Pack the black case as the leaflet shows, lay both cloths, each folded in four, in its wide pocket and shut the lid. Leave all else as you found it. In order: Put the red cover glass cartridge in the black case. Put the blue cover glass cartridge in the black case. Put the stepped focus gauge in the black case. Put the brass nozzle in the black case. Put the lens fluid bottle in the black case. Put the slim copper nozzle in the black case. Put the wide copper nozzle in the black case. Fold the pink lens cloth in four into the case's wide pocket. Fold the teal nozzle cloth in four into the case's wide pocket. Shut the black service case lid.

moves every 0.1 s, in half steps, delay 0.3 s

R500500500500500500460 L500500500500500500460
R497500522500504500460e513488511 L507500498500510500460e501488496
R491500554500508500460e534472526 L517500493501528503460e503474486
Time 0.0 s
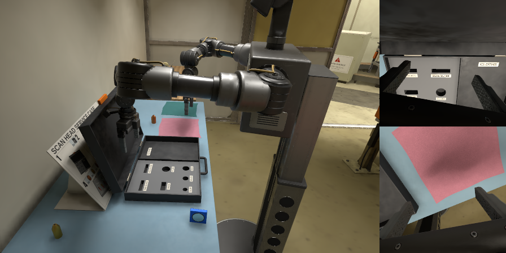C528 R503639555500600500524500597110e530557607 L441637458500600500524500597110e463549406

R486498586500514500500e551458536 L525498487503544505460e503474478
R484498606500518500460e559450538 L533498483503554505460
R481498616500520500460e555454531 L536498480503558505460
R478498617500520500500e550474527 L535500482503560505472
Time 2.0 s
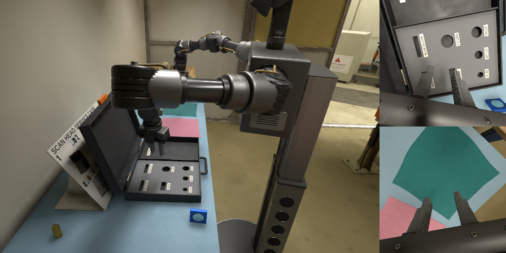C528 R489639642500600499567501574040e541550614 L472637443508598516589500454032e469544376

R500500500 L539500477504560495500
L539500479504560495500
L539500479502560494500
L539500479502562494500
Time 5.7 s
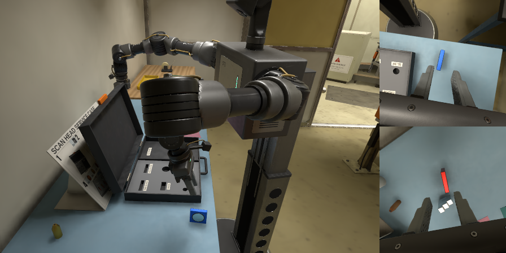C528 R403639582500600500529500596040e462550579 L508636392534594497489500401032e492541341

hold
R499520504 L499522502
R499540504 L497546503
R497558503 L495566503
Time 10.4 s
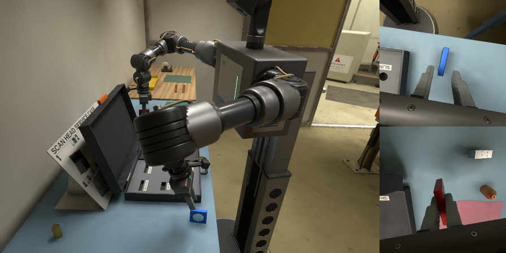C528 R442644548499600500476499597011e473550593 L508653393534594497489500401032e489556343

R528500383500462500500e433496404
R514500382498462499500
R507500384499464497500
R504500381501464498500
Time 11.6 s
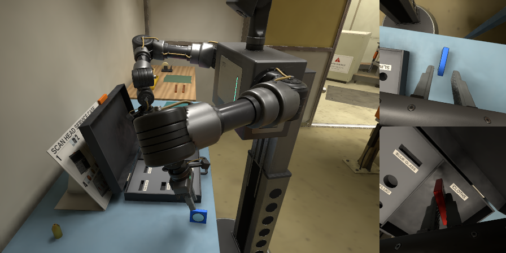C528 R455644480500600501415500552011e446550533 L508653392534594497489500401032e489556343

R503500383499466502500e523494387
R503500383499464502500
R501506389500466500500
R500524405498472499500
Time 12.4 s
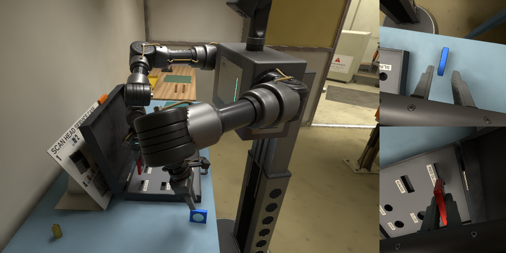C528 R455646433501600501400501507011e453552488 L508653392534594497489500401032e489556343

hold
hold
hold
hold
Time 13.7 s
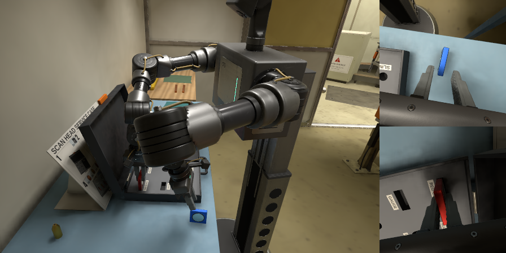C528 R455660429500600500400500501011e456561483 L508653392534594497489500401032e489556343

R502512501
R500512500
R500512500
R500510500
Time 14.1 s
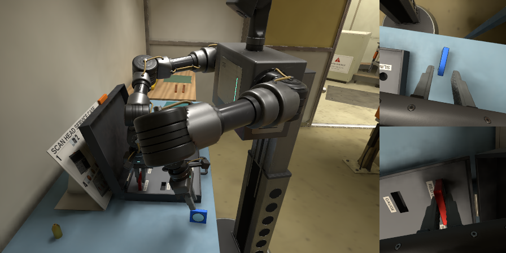C528 R455662429500600500400500501011e456563482 L508653392534594497489500401032e489556343

R500510500
R500512500
R500512500
R500500500
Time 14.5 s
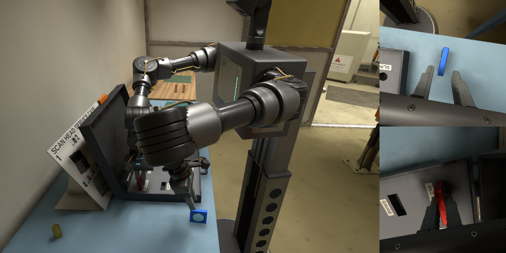C528 R455665429500600500400500501011e457564482 L508653392534594497489500401032e489556343

hold
hold
hold
hold
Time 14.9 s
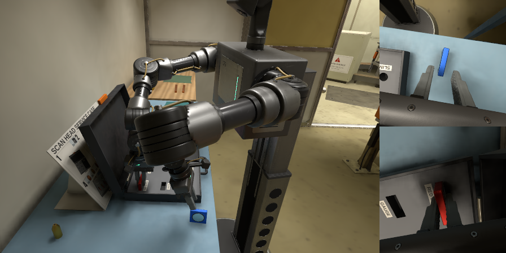C528 R455666429499600500400499501011e457565482 L508653393534594497489500401032e489556343

hold
R502500501500500500514
hold
hold
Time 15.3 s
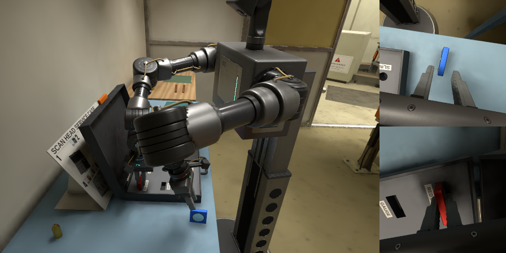C528 R455666429500600500400500501011e457565482 L508653392534594497489500401032e489556343

hold
R500496500
R500470500
R499438502
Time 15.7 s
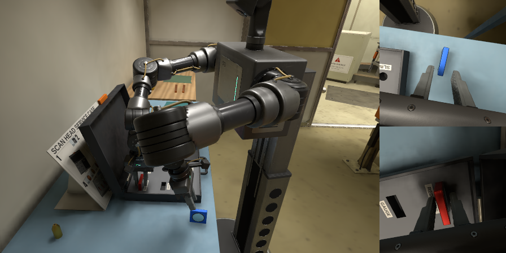C528 R455666429500600500400500501025e457565482 L508653392534594497489500401032e489556343

R501414517498502499500
R503410537498502499512
R503438568496500499500e467452580
R504474596494498498500e464470604
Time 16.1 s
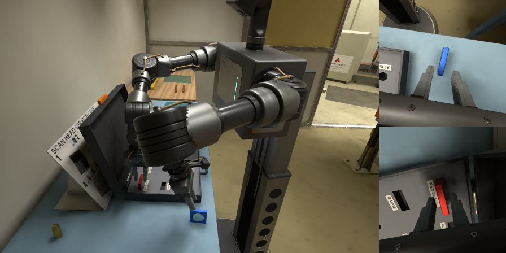C528 R455658430500600500400500501025e456561483 L508653392534594497489500401032e489556343

R504498615494500500500
R505502620494500500500
R505504618494500500500
R506502616492500497500
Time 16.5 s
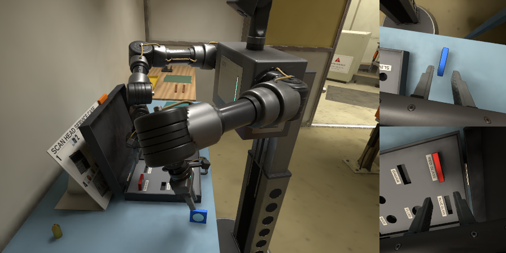C528 R456647444500600497400500501037e450552498 L508653392534594497489500401032e489556343

R507500614494500498500e498498628
R506500616494500500500e508496627
R506500616494500500500
R507504614494500500500
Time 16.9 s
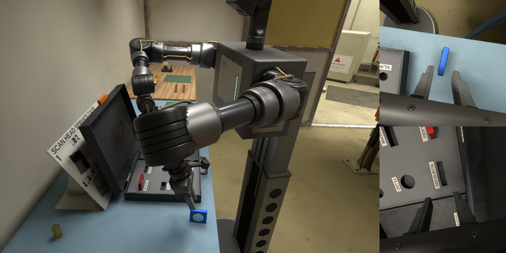C528 R457648468500600491400500502037e446552524 L508653392534594497489500401032e489556343

R504500615494498500500
R503502617494498500500
R496500614492500497500e565504635
R488500612492500499500e576500633
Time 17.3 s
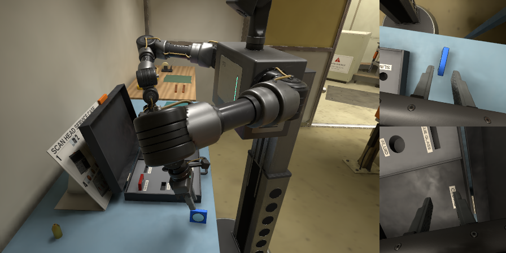C528 R458648491499599487400499502037e449552551 L508653392534594497489500401032e489556343

R478500611492500499500e582500620
R469502612494500500500e583500605
R458502606494500500500
R451500604494500500500
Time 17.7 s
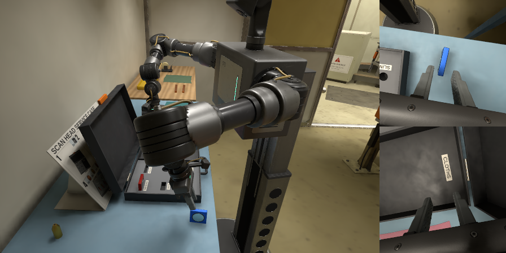C528 R457648514500598481400500501037e462553579 L508653393534594497489500401032e489556343

R446502600494500500500
R442500599494500500500
R440500598494500500500
R440500598494500500500
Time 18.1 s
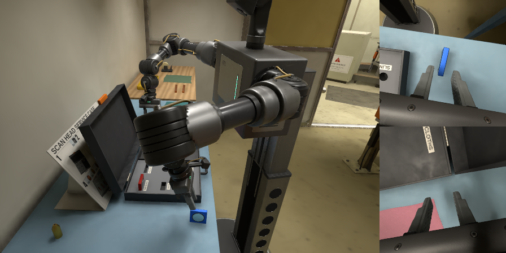C528 R449648536500597476400500501037e478554597 L508653393534594497489500401032e489556343

R440502598493500502500
R439502596493500502500e496494499
R439502596496500501500
R441504590496500501500
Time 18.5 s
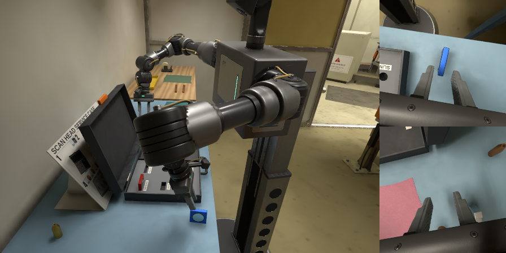C528 R437649556501596471400501500037e485554603 L508653393534594497489500401032e489556343

R455518567496500501500
R470534541
R484528516
hold
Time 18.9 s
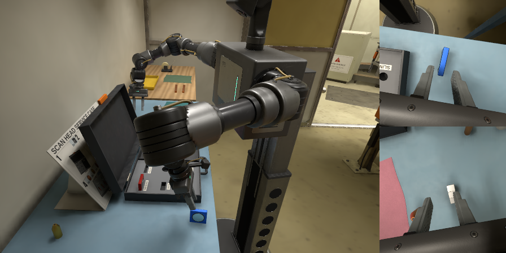C528 R425649575500594466400500500037e482554601 L508653392534594497489500401032e489556343

hold
hold
hold
L508520501
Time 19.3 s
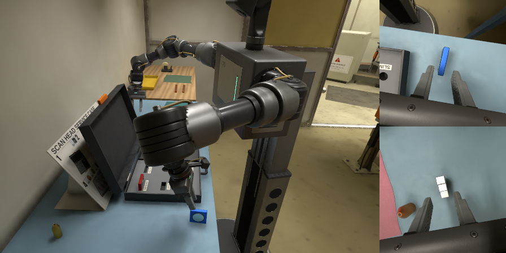C528 R422654579500594466400500500037e478557597 L508653393534594497489500401032e489556343

L515542499
L522554497
L520552496
L517546499
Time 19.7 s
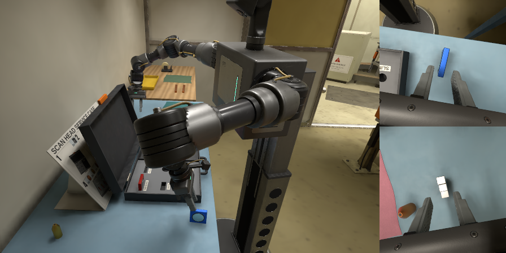C528 R422654579500594466400500500037e478557597 L509656393534594497489500401032e489557343

L513536500500500500500
L506520500
hold
hold
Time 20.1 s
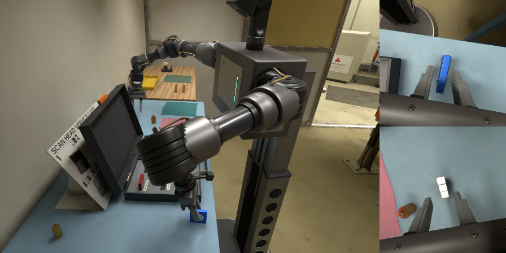C528 R422654578500594466400500500037e478557597 L513666392534594497490500401032e490567344

L501498498500500500468
hold
L500500500
hold
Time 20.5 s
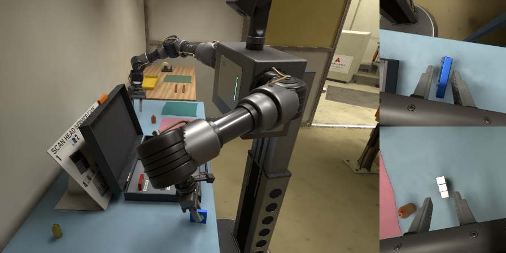C528 R422654579500594466400500500037e478557597 L513668392534594497489500401032e490569344

hold
hold
L489468501
L476434503
L465404505e492412499
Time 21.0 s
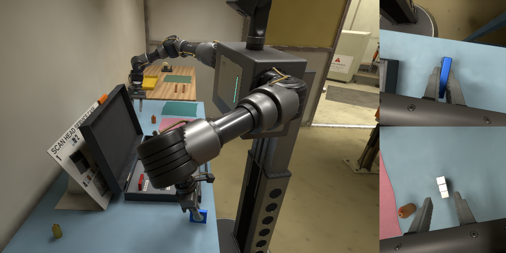C528 R422654579500594466400500500037e478557597 L513667392534594496489500401012e490569344

L461400510500496500500e496408505
R502500501 L449416534500480500500
L441446558500460500500
L436476578501444498500
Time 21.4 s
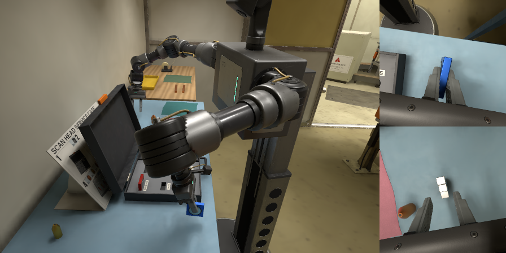C528 R422654578500594466400500500037e478557597 L509657392534594497489500401012e489559343

L436492584500438500500
L435500588500436500500
L437500589500436500500
L437500589500438500500e477516539
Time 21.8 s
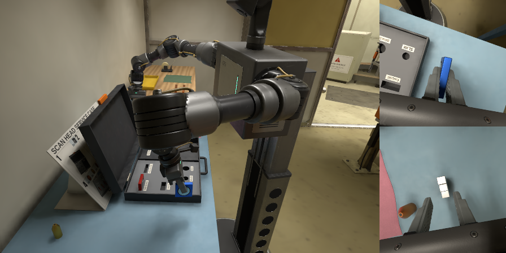C528 R423654578500594466400500500037e478557597 L498644403534594504513500401012e487550347

L435500588501438503500e479518537
R500500500 L433500587501436503500e479520537
L434500586502436501500e480520540
L434500586500436500500e480524548
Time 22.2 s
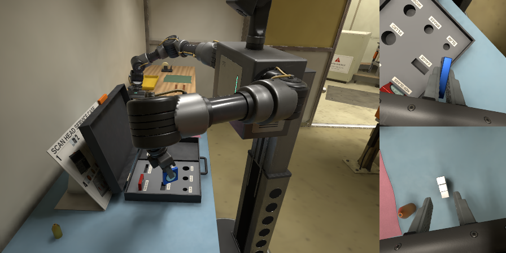C528 R422654578500594466400500500037e478557597 L485644421529594518555499416012e482554354

L434500586499436502500e480524553
L434502584499436502500e481522557
Re502506501 L436504580501438503500
L444526568501448503500
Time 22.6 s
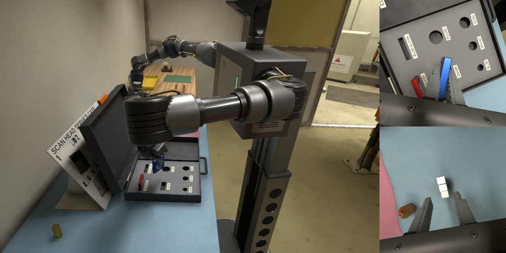C528 R422654578500594466400500500037e478557597 L471644438518594529586499448012e478558364

L458550551499460502500
L476560528499478502500
L491560510
L499540497
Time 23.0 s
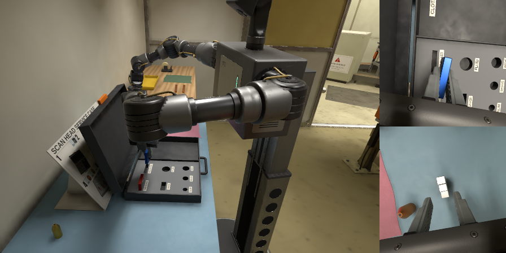C528 R422654579500594466400500500037e479558598 L459646454504594534599500488012e475563375

L501514498502500501500
hold
L503500499500500500500
hold
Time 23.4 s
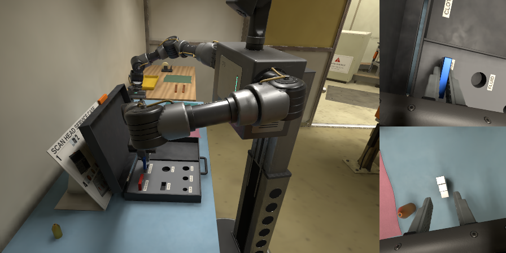C528 R422654579500594466400500500037e479558598 L456657458501594534600500498012e475572380

L501502498
L501506498
L503510497
L504512495500498500500
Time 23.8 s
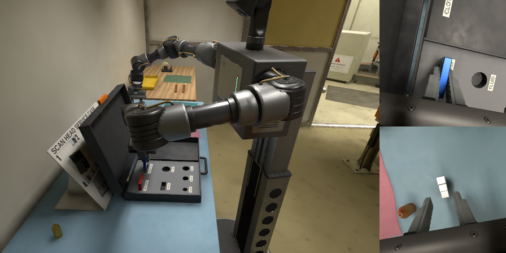C528 R422654579500594466400500500037e479558598 L456657458501594534600500498012e475572380

L501510496
L501510498
L500512500
L501512498
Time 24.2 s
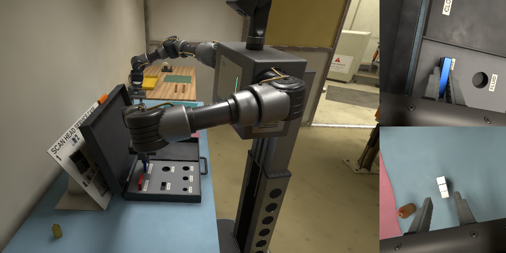C528 R422654579500594466400500500037e479558598 L456659458500594534600500498012e475573379

L501512498
L501512498
L500512500
L500512500e497498508
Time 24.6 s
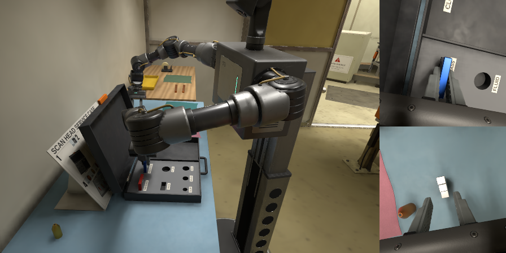C528 R422654579500594466400500500037e479558598 L456661458500594534600500499012e475575379

L500510500e498498506
L500510500e502506501
L502512501e501510503
L501512498e501508503
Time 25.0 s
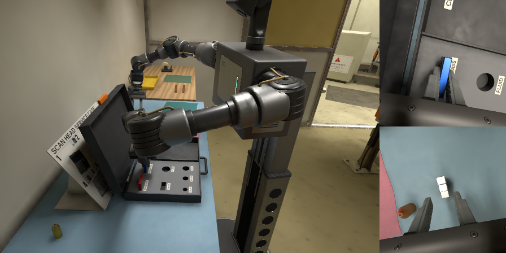C528 R422654578500594466400500500037e479558598 L456664457500594534600500499012e476576380

L501500498
hold
hold
hold
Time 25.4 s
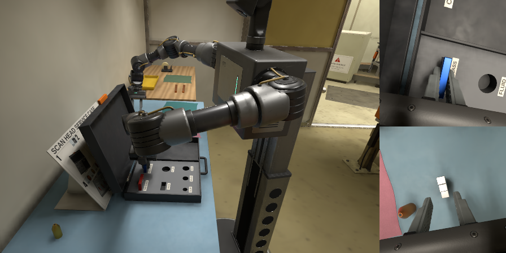C528 R422654578500594466400500500037e478558597 L456665458500594534600500499012e476577380

hold
hold
L500500500500500500514
hold
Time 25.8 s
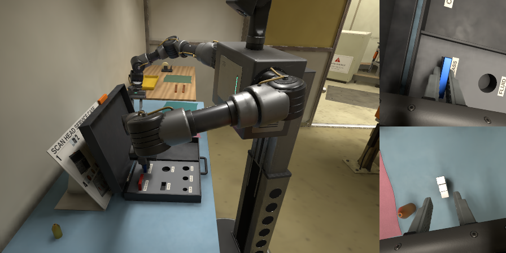C528 R422654579500594466400500500037e478558597 L456665457500594534600500499012e476577380

hold
hold
L502496501
L502468501
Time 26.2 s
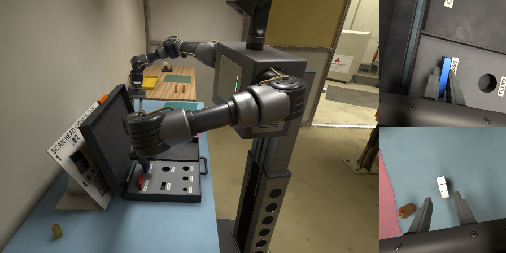C528 R422654578500594466400500500037e478558597 L456665457500594534600500499020e476577380

L501436498
L499414483500494500500
L501412460500484500519
L501440427500470500500
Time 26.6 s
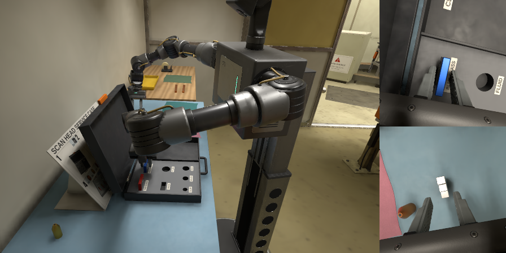C528 R422654579500594466400500500037e478558597 L456661458500594534600500499026e476576380

L502476398500458500500
L504500381501450498500e540496397
L500502378501450498500e549498396
L485502381500448500500e549496411
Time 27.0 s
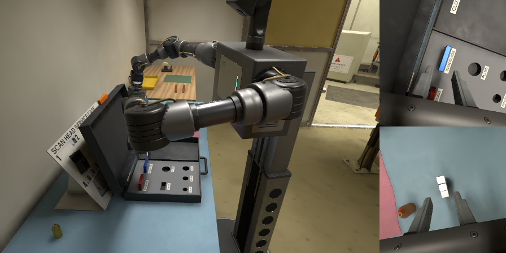C528 R422654579500594466400500500037e478558597 L456647448495594534599501513041e477566370

L468502386500446500500e548502425
L443504399500446500500e533498450
L423502409500446500500
L409502417498448499500
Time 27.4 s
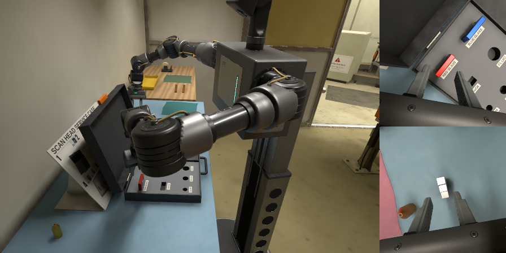C528 R422654578500594466400500500037e478558597 L454647423483594530588500548045e486566349

L404500420498448499500
L405500424500450500500
L405500424499450502500
L404502422499450502500
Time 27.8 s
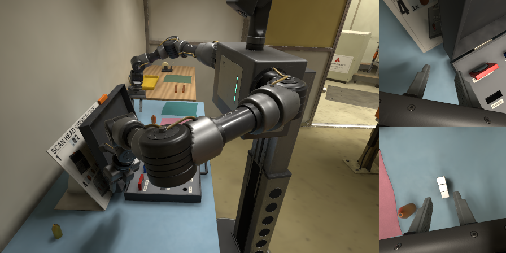C528 R422654578500594466400500500037e479558598 L438648405474594522564500577045e491565342

L404502422499450502500e473498537
L405504424500450500500e469498549
L406506427499452502500e466506558
L427520446497464501500e469516561
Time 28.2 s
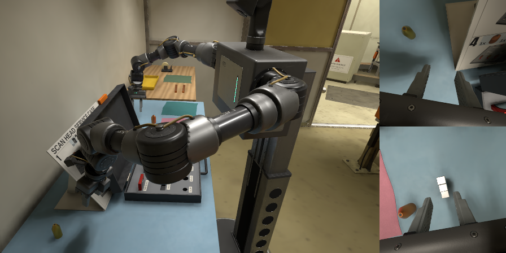C528 R422654578500594466400500500037e479558598 L419648389468594512534500594045e489566345

L448532466497478501500e472522560
L471524486497490501500
L489510496499496502500
hold
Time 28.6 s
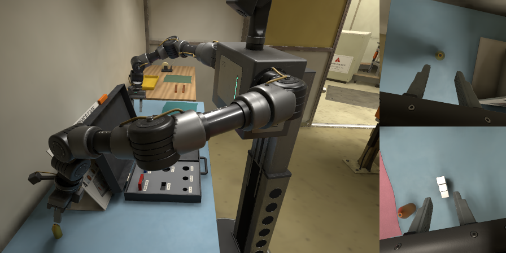C528 R422654578500594466400500500037e478558597 L402651376466594502505500600045e482567356

hold
hold
R499520491
R497540482
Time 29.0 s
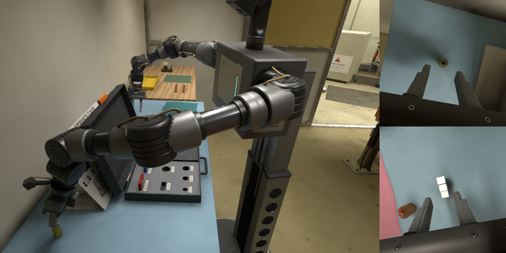C528 R422654579500594466400500500037e478558597 L400653375466594501502500600045e480569361

R499554478
R498552480
R499544483
R500534487
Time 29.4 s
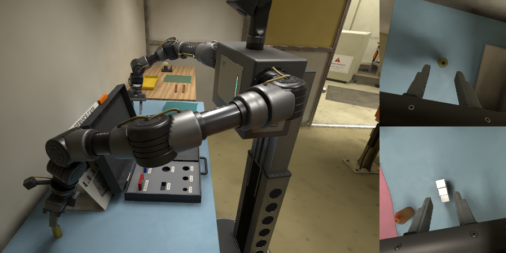C528 R422659576500594466400500500037e477560596 L400653375466594501502500600045e481569361

R502518494
hold
hold
R500500500498498499463
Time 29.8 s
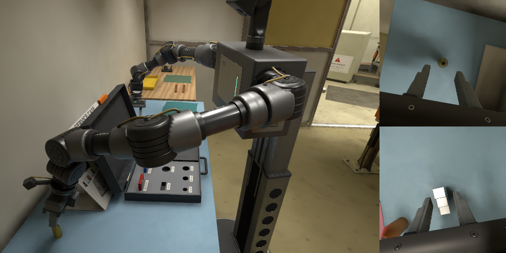C528 R422667573500594466400500500037e475565594 L400653375466594501502500600045e480569361

hold
R500500500500500500500
hold
hold
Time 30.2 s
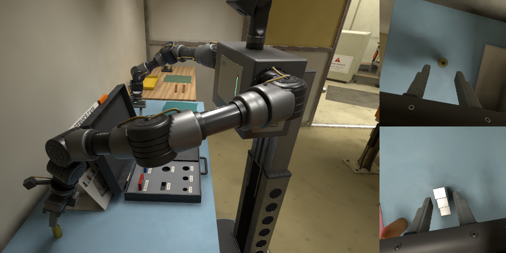C528 R422668573501594466400500499033e475565594 L400653375466594501502500600045e480569361

hold
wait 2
R499468510
R499436521
R500408532
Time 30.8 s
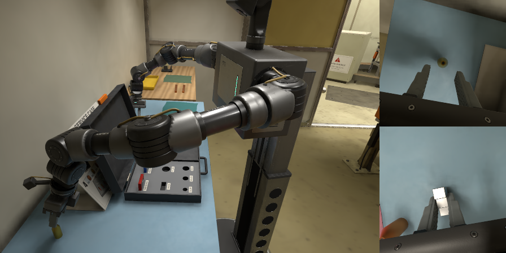C528 R422668573500594466400500500017e475566593 L400653375466594501502500600045e480569361

R507402530
R522414499
R542440457500500500500
R558470427e547484535
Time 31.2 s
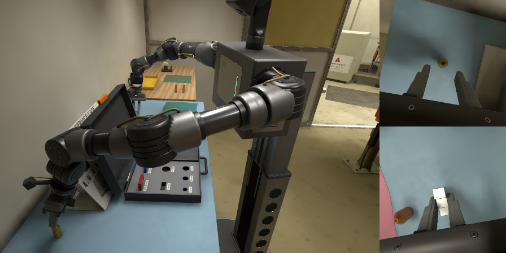C528 R422655578500594466400500500017e477560596 L400653375466594501502500600045e480569361

R563488411e537494527
R566496404e527502515
R564498403e517504512
R564498403e507502504
